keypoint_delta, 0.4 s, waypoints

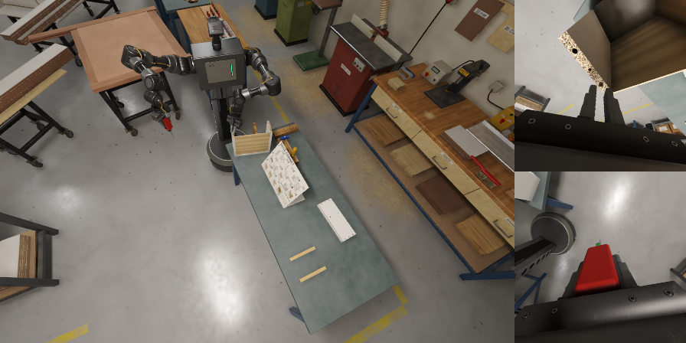R -537 1068 912, 0 100 0, -48 0 -88, 42. L -136 1281 1033, -18 94 -29, 83 -1 -55, 14. Base. Camera 1575, 3 88 48, 100 -4 0

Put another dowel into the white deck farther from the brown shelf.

R500499501496500491505500508 L500500500487501509511500493 B500500500
